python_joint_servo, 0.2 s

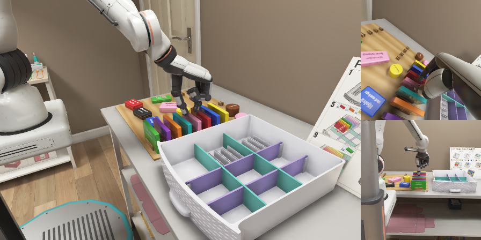R joints 36 12 121 51 30 -92, 554 -235 99, 2 1 -100, 100 0 2, 5, tips 22 48 177, 22 85 178, 9 62 106, -14 57 94, -30 55 85. Torso joints 482. Base. Camera 214 -832 406, 40 80 -45, 88 -47 -5
arm.servo_j([0.632, 0.212, 2.115, 0.885, 0.524, -1.614])
arm.gripper.move(0.005)
arm.move_thumb(0.022, 0.048, 0.177)
arm.move_index(0.022, 0.085, 0.178)
arm.move_middle(0.009, 0.062, 0.106)
arm.move_ring(-0.014, 0.057, 0.094)
arm.move_little(-0.030, 0.055, 0.085)
torso.move(0.482)
base.move(0.000, 0.000, 0.000)

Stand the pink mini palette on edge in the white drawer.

arm.servo_j([0.628, 0.235, 2.113, 0.896, 0.505, -1.622])
arm.move_middle(0.008, 0.062, 0.105)
